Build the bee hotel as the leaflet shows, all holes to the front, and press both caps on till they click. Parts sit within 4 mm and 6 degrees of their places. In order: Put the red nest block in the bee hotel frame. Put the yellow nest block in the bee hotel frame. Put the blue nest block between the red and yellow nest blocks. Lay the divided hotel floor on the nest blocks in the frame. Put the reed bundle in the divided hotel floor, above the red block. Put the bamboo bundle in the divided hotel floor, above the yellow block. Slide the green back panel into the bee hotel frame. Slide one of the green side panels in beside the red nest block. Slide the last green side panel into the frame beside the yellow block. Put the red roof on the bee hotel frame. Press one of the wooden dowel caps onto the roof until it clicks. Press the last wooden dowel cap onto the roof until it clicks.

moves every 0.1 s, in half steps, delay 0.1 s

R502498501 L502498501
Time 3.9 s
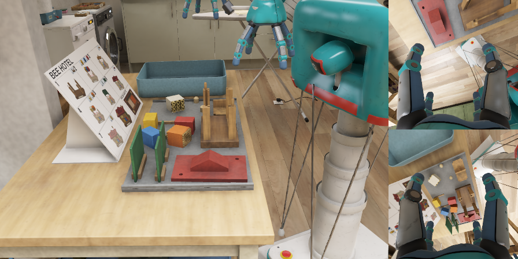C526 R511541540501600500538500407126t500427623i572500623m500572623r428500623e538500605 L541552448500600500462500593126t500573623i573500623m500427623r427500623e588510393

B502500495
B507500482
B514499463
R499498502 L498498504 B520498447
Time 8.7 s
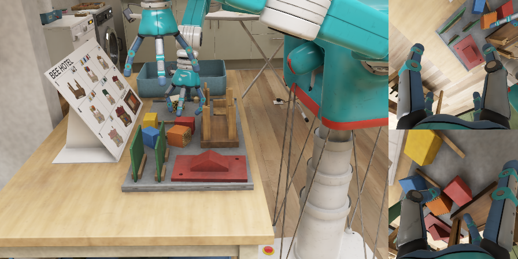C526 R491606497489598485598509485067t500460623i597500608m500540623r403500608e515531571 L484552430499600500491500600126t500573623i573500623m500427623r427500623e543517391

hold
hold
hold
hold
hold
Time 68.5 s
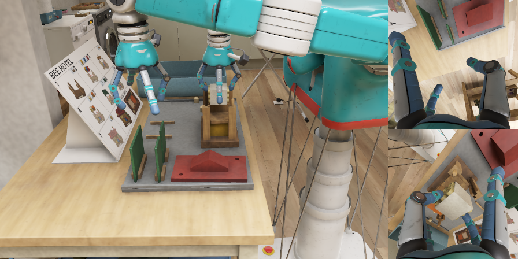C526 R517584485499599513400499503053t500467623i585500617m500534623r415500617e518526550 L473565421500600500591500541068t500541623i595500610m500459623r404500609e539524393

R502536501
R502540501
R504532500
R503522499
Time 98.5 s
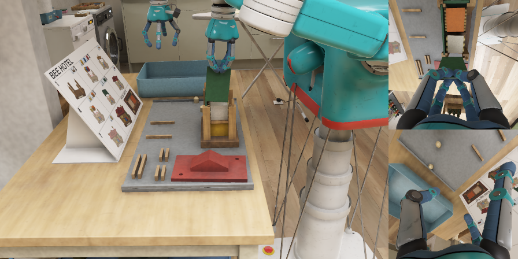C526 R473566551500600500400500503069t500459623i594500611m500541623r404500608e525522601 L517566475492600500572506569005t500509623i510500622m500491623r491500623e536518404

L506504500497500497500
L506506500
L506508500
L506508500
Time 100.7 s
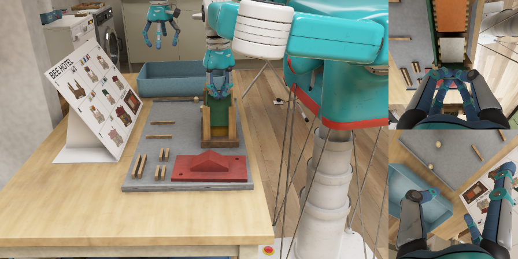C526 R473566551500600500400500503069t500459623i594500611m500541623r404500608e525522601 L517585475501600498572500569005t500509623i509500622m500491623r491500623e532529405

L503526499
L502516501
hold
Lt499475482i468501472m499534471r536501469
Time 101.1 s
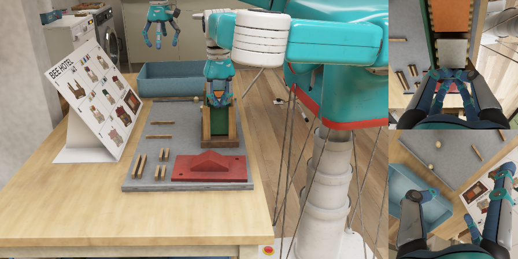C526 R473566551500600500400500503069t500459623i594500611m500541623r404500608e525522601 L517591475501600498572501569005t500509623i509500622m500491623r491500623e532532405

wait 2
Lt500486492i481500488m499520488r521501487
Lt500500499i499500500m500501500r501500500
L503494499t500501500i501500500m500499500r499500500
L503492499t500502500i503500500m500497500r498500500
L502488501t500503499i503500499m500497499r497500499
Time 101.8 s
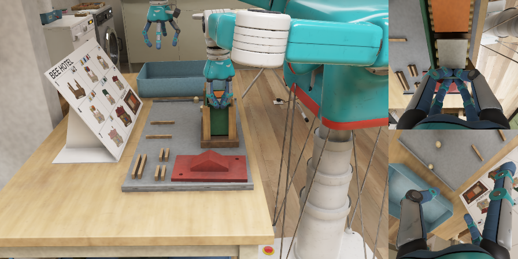C526 R473566551500600500400500503069t500459623i594500611m500541623r404500608e525522601 L516591475501600498572500569009t500511623i511500623m500489624r489500624e532533405

L502484501t500507499i508500499m500493499r492500498e502488501
L502486501t500511499i512500499m500489499r488500498e502488501
Lt500508500i508500500m500492500r491500499
Li504500501r496500500
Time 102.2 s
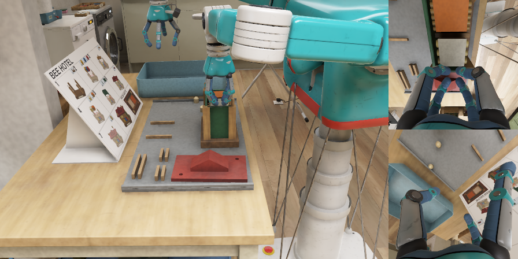C526 R473566551500600500400500503069t500459623i594500611m500541623r404500608e525522601 L517588475501600499572500569022t500518623i518500622m500483623r483500623e532531405

Lt500500501i500500501m500499501r499500501
L501494498t500505501i505500501m500494501r495500501
L499474487t500514500i514500500m500486500r486500500
L494456469500502500500t500521500i521500500m500479500r479500500
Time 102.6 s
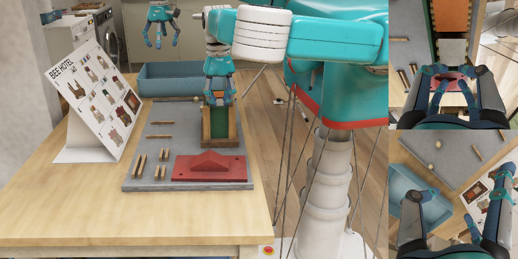C526 R473566551500600500400500503069t500459623i594500611m500541623r404500608e525522601 L516588475501600498572500569032t500523623i522500623m500477623r477500623e532530405

L485458433502504501500t500525500i526500500m500474500r474500500
L477472401501506503500
L473488384501506503500
L472502386502506501500t500504499
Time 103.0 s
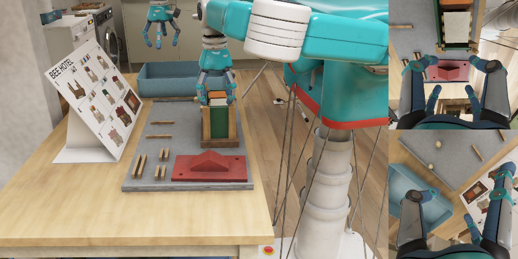C526 R473566551500600500400500503069t500459623i594500611m500541623r404500608e525522601 L513581461500600499574501568083t500549624i547500624m500453624r453500624e538528393

L480530413502504501500
L488558445
L497584477500502500500e507536483
L500596496
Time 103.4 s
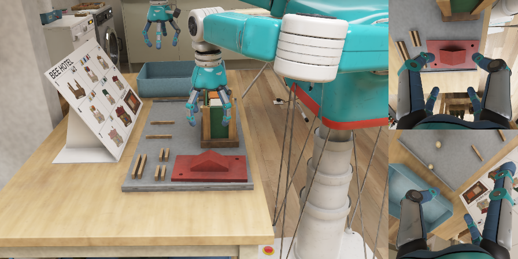C526 R473566551500600500400500503069t500459623i594500611m500541623r404500608e525522601 L508587442499600501576500565091t500553623i552500623m500448623r448500623e546532380

L504578502
L504552502
L504526502
L502506501
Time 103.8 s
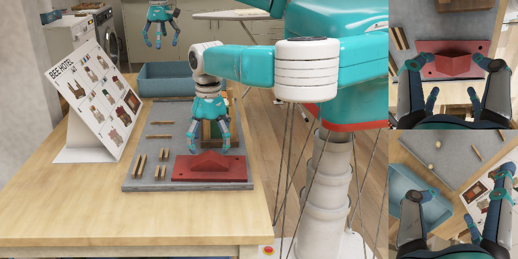C526 R473566551500600500400500503069t500459623i594500611m500541623r404500608e525523601 L508604442499600500576500565091t500553623i552500623m500448623r448500623e545540380

hold
hold
hold
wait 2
L500512500
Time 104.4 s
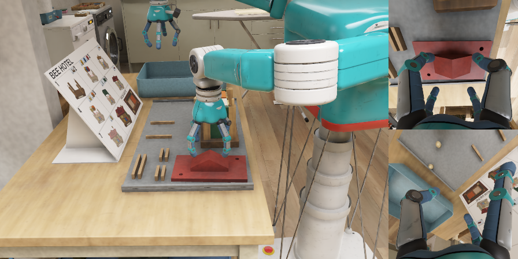C526 R473566551500600500400500503069t500459623i594500611m500541623r404500608e525523601 L508605442499600500576500565091t500553623i552500623m500448623r448500623e545541380

L498530499
L500542500
L502544501
L502538501
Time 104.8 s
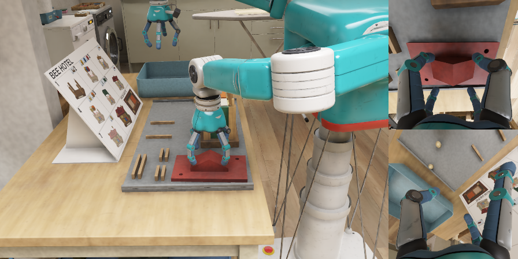C526 R473566551500600500400500503069t500459623i594500611m500541623r404500608e525523601 L508613442499600500576500565091t500553623i552500623m500448623r448500623e545544380

L502524501499498502500
L502510501
hold
hold
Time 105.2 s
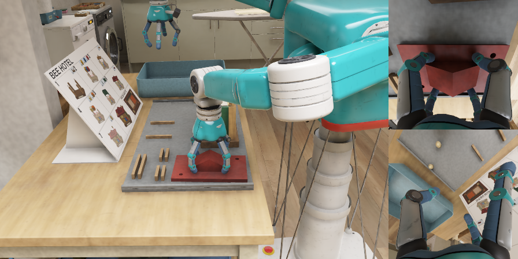C526 R473566551500600500400500503069t500459623i594500611m500541623r404500608e525523601 L508617442499600500576501566091t500553623i552500623m500448623r448500623e544547381

Lt500494500i496500500m500503500r504500500
Lt500493500i495500500m500504500r505500500
Li495500500m500504500r505500500
Lt500498500i495500500m500504500r505500500
Li495500500m500504500r505500500
Lt500497500i495500500m500505500r505500500
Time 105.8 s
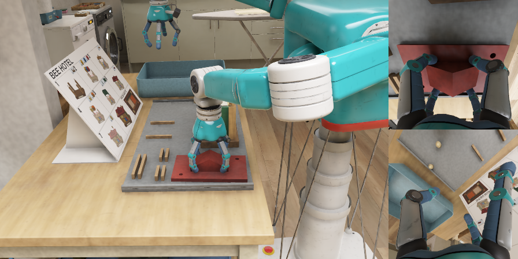C526 R473566551500600500400500503069t500459623i594500611m500541623r404500608e525523601 L508617442499600500576501565081t500546623i546500623m500452623r454500623e544547381

Lt500496500i495500500m500505500r505500500
Lt500495500i495500500m500505500r505500500
Lt500495500i500500499m500501500r499500500
Lt500490498i485500497m500516497r515500497
Lt500479495i469500491m500532491r532500491
Lt500471490i458500483m500543482r543500482
Li460500483m500541483
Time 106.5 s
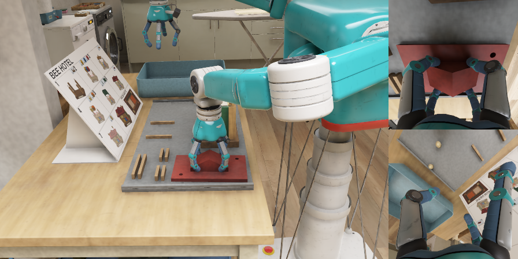C526 R473566551500600500400500503069t500459623i594500611m500541623r404500608e525523601 L508618442499600500576501565068t500540623i540500623m500459623r460500623e544547381

L502488501
L502474501
L500448500
L501424498
L501412498
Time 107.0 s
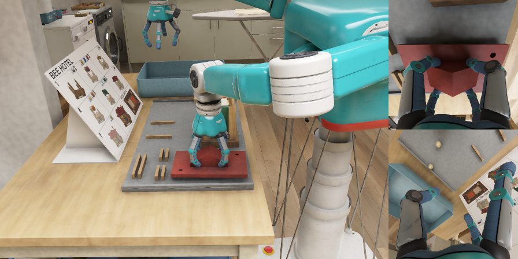C526 R473566551500600500400500503069t500459623i594500611m500541623r404500608e525523601 L508612442499600500576501565067t500540622i539500622m500459623r460500623e544545380

L502410501
L502408501
L500410500
L501412503498502499500e507452505
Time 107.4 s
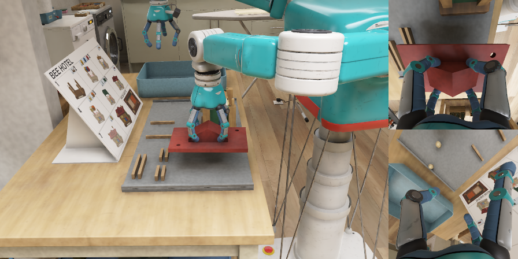C526 R473566551500600500400500503069t500459623i594500611m500541623r404500608e525523601 L508594442499600500576501565067t500540622i539500622m500459623r460500623e546536380

L502418510498508499500
L506440533500528500500
L512466559500552500500
L516484581500570500500
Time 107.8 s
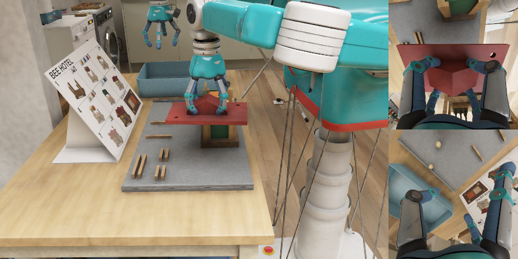C526 R473566551500600500400500503069t500459623i594500611m500541623r404500608e525523601 L508578445499600500581501558067t500540622i539500622m500459623r460500623e546527382

L519492595500580500500
L520496597499586502500
L520498597499586502500
L520498597500584500500e464502580
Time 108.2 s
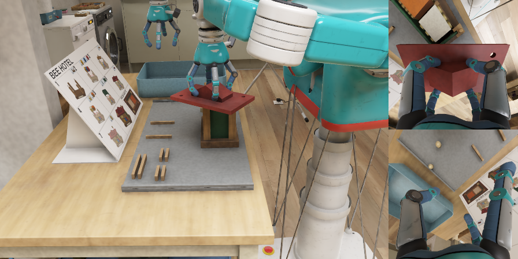C526 R473566551500600500400500503069t500459623i594500611m500541623r404500608e525523601 L512576464499600500600501505067t500540622i539500622m500459623r460500623e537528396

L519498599500584500500e469502584
L519502593500580500500e474508582
L518508581500572500500e480512572
L512510553500548500500
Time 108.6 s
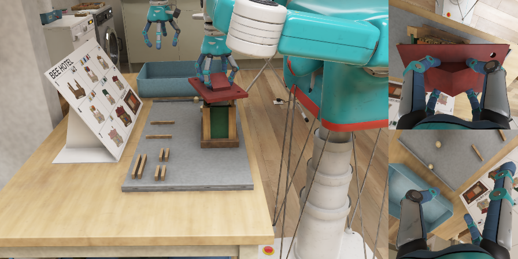C526 R473567551500600500400500503069t500459623i594500611m500541623r404500608e525523601 L515577484499600500584501446067t500540622i539500622m500459623r460500623e530529413

L506510526500524500500
L503504508
hold
L502498501499500502500
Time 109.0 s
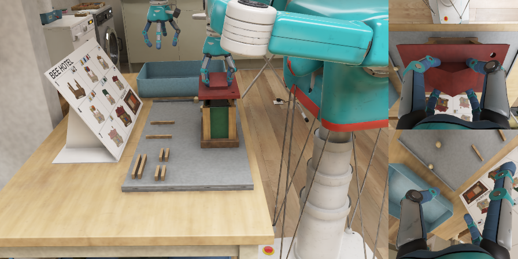C526 R473566551500600500400500503069t500459623i594500611m500541623r404500608e525523601 L517580492499600500569500428067t500540622i539500622m500459623r460500623e528531421

hold
L503496499
hold
hold
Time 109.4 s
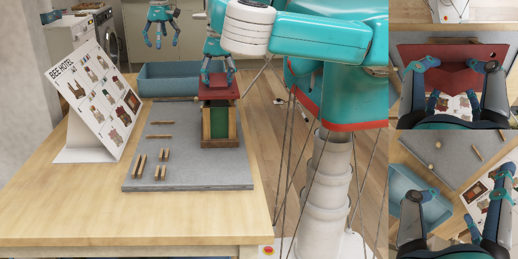C526 R473566551500600500400500503069t500459623i594500611m500541623r404500608e525523601 L517580492499600500569501428067t500540622i539500622m500459623r460500623e528531421

L502496501
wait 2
L503498499503502499500
L503502499503502497500
L503506499
L503512499
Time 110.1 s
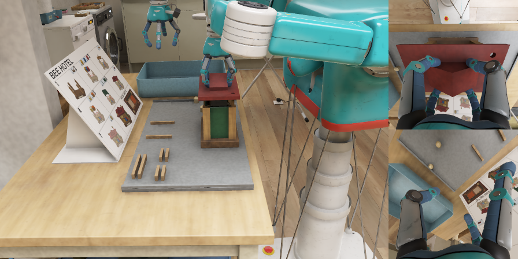C526 R473566551500600500400500503069t500459623i594500611m500541623r404500608e525523601 L517580492500600501568501427067t500540622i539500622m500459623r460500623e528532420

L503520499
L503524499
L502520501
L504512502
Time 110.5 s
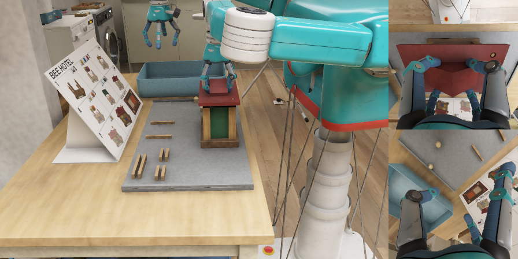C526 R473566551500600500400500503069t500459623i594500611m500541623r404500608e525523601 L517585492500600501568501427067t500540622i539500622m500459623r460500623e528534419

L502504501
hold
hold
hold
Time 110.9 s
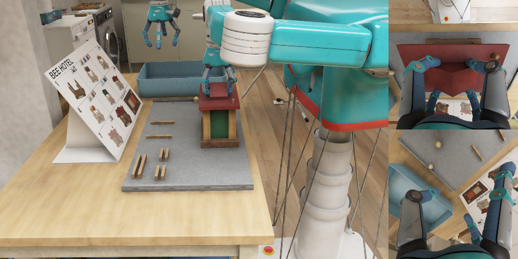C526 R473566551500600500400500503069t500459623i594500611m500541623r404500608e525523601 L517587492500600501568501427067t500540622i539500622m500459623r460500623e528536419

Rt500498501i502500498m500502501r501500501 Lt500473491i461499484m499540483r540499483
Rt500490502i497500502m500509502r506500505 Li461499484m499540483r540499483
Rt500481502i488500508m500520502r515500510 Li461499484m499540483r540499483
Rt500473500i482500511m500527500r520500513 Li461499484m499540483r540499483
Rt500481499i485500508m500523498r518500510 Li461499484m499540483r540499483
Rt500489498i491500503 Li461499484m499540483r540499483
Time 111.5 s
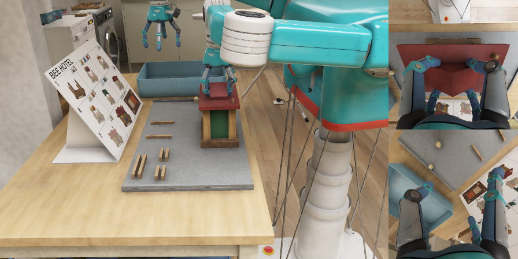C526 R473566551500600500400500503106t500440625i581500620m500559626r416500617e525523601 L517587492500600501568501427067t500540622i539500623m500459623r460500623e528536419

Rt500495499i498500500 Li461499484m499540483r540499483
Rt500496499 Li461499484m499540483r540499483
Li461499484m499540483r540499483
R507502499t500510500i493500499m500492500r509500500 Lt500486497i479499495m499522495r522499495
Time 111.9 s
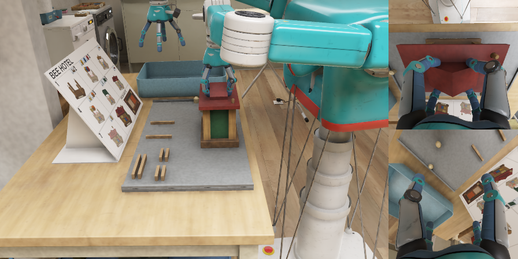C526 R473566551500600500400500503126t500428624i572500624m500572623r427500623e525523601 L517587492500600501568501427067t500540622i539500623m500459623r460500623e528536419

R515512495t500512500i488500499m500488500r513500500 Lt500501500i499500500m500501500r501500500
R529534488497500501500t500511500m500489500r512500500 Lt500501500i501500500m500499500r499500500
R551564478496500500500t500508499i490500499m500490499r511500499 L503494499t500502500i502500500m500498500r498500500
R568586472496500500500t500506500i488500500m500490500r512500500 L502486501t500503500i503500500m500497500r497500500
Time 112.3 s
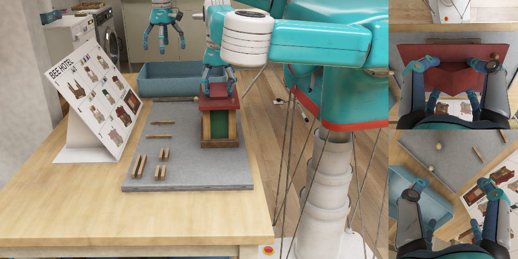C526 R476570550500600499400500503110t500439624i561500623m500561624r439500623e525524603 L517587492500600501568501427072t500542623i542500623m500457623r458500623e528536419

R576596469494500500500t500505499i487500500m500489499r512500500 L502474501t500507500i508500500m500493500r493500500
R576598469494500500500t500505500i487500500m500488500r513500500 L501458498t500511500i511500500m500490500r489500500
R576598469494500500500t500507500i488500500m500488500r512500500 L495440491500498500500t500508500i509500500m500493500r492500500
R572592468494500500500t500508500i488500500m500488500r512500500e497540507 L479438474500494500500t500503500i504500500r496500500
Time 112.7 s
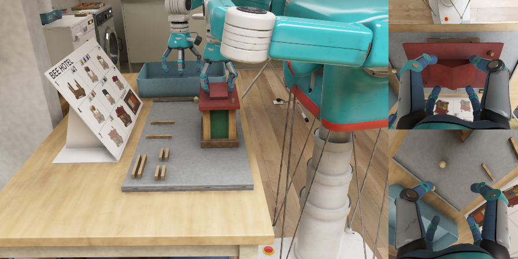C526 R491590544500600496400500503090t500446623i548500623m500549623r453500623e526533609 L517582492500600501568501427085t500549623i549500623m500451623r451500623e528533419

R567584470494500500500t500508500i488500500m500488500r512500500e496536500 L455456446500488500500
R551562478496500500500t500508500i488500500m500488500r512500500 L433474422500484500500
R529536488t500509500i488500500m500488500r512500500 L421482408500482500500
R510510496t500512500i488500500m500488500r511500500 L418476407500482500500
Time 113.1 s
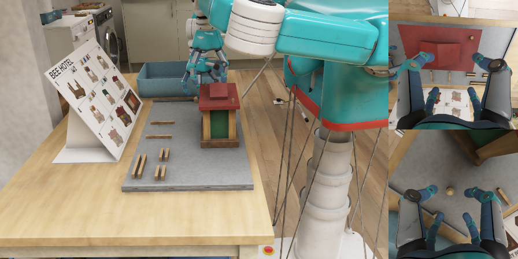C526 R505609537500600492400500503067t500456623i534500623m500535623r466500623e525541609 L508573481500600501574501433092t500553623i553500623m500448623r447500623e530529412

Rt500512500i495500500m500495500r505500500 L419478405500482500500
Rt500512500i495500500m500495500r505500500 L417478402497480501500
Ri498500500m500498500r501500500 L416478402497480501500
Rt500503499i491500498m500491498r508500498 L422478411499482502500
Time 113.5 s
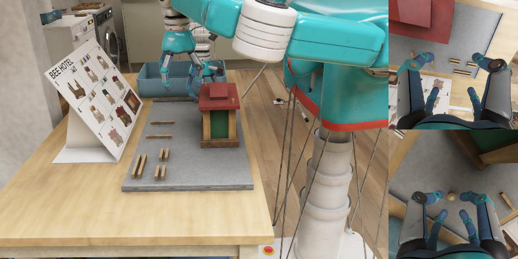C526 R506610537500600492400500503043t500470623i525500623m500526623r475500623e525542609 L490568460500600501583500444092t500552623i553500623m500448623r447500623e533529403

Rt500503500i499500500m500497500r501500500 L435482423499486502500
Rt500503499i498500499m500498499r502500499 L455486446497490501500
Rt500506499i494500498m500495498r506500498 L479492474
Rt500501500i501500500m500501500r499500500 L494494493500498500500
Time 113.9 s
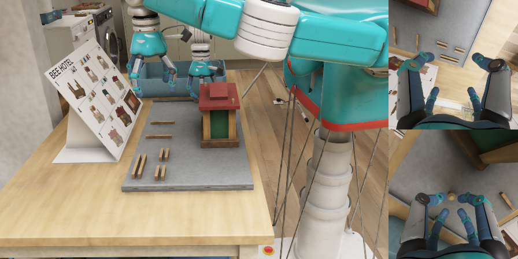C526 R506610537500600492400500503033t500475623i521500623m500521623r479500623e525542609 L476565444500600501588500453092t500552623i553500623m500448623r447500623e534528403

Rt500502499i497500499m500496499r504500499
Rt500500501i504500502m500503502r496500502
Rm500503501
Ri504500501r496500501
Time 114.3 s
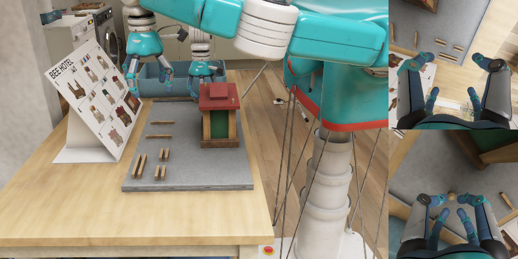C526 R506610537500600492400500503029t500478623i519500623m500520622r481500622e525542609 L475565443501600501589500454092t500552623i553500623m500448623r447500623e533528403

R504506500i502500500 L502498501
R504520500
R504534502
R502542501
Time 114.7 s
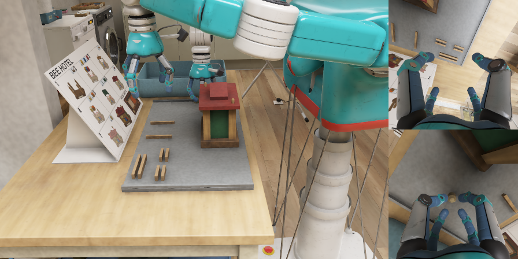C526 R506613537500600492400500503032t500477623i522500623m500522623r478500623e525543609 L475565443500600501589500454092t500552623i553500623m500448623r447500623e533528403

R504534502
R502518501
R500504500499498502500
hold
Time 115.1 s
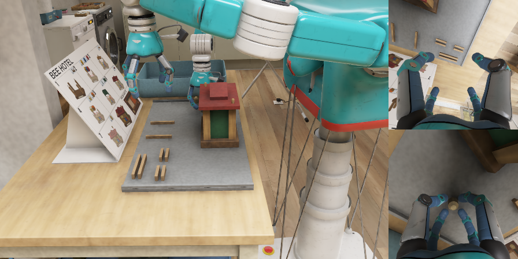C526 R506620537500600492400500503032t500477623i522500623m500522623r478500623e525547608 L475565443501600501589500454092t500552623i553500623m500448623r447500623e533528403

R502498501
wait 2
Rt500505500i495500500m500496500r505500500
hold
Rt500505500i495500500m500496500
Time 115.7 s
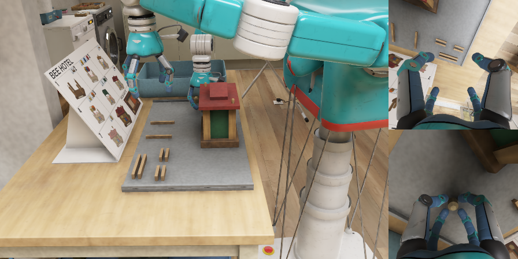C526 R506620537499600492400499502028t500480623i520500623m500521623r479500623e525547608 L475565443501600501589500454092t500552623i553500623m500448623r447500623e533528403

Rt500505500i495500500m500495500r505500500
Rt500505500i495500500m500495500r505500500
Rt500505500i495500500m500495500r505500500
Rt500501500i498500500m500499500r501500500
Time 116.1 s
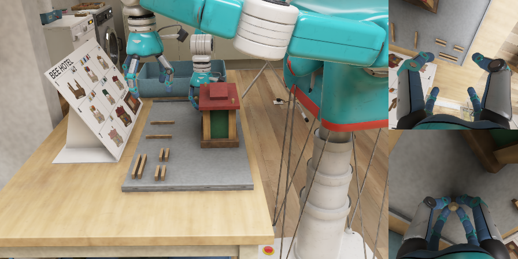C526 R506620537499600492400499502018t500485624i515500624m500516623r484500623e525547608 L475565443501600501589500454092t500552623i553500623m500448623r447500623e533528403

Rt500511493i484500491m500484491r516500491
Rt500521486i471500479m500471480r529500480
Rt500527480i464500469m500464470r536500469
R503492499r535500470
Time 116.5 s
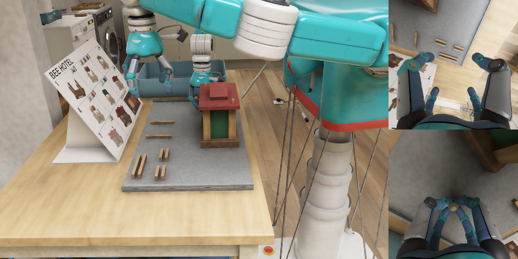C526 R506620537499600492400499502014t500487622i513500622m500515622r486500622e525547608 L475565443501600501589500454092t500552623i553500623m500448623r447500623e533528403

R503484499i466500471r535500471
R502462501t500525482
R502438501
R502420501
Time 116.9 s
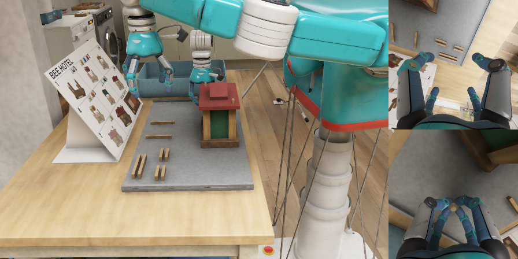C526 R506615537499600492400499502013t500488622i513500622m500514622r486500622e525545609 L475565443501600501589500454092t500552623i553500623m500448623r447500623e533528403

R502412501
R502410501e509448504
R502408501
R503408499
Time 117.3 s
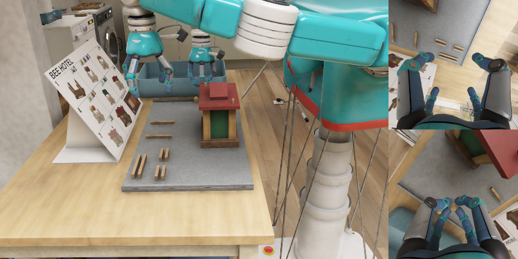C526 R506596537499600492400499502013t500488622i513500622m500514622r486500622e527536610 L475565443501600501589500454092t500552623i553500623m500448623r447500623e533528403

R503410499
R505412489
R513420469
R523440436
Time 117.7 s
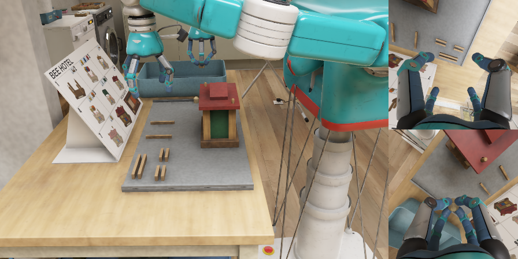C526 R507578535499600491400499502013t500488622i513500622m500514622r486500622e528527609 L475565443501600501589500454092t500552623i553500623m500448623r447500623e533528403

R532464403e468470417
R540484384
R543494377
R544496375
